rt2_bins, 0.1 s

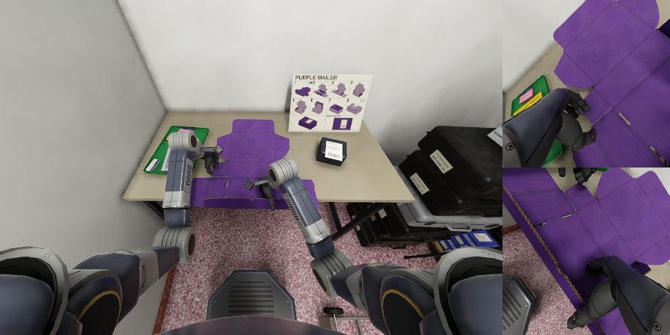R 434 -66 835, -30 -12 -95, 89 32 -32, 96, tips 16 -12 123, 21 106 124, 4 104 125, -13 106 122, -27 101 104. L 559 170 869, -20 -3 -98, -96 20 19, 37, tips 15 -22 124, 21 -74 125, 4 -75 125, -12 -75 122, -28 -77 110. Base. Head 0 52. Camera 106 0 1459, 62 0 -79, 0 -100 0

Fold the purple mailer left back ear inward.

0 128 128 128 128 128 128 0 128 128 128 128 128 128 128 129 128 128 128 128 128 128 128 139 133 126 128 135 139 160 127 136 129 128 125 129 128 125 129 128 128 128 128 128 128 128 128 128 128 128
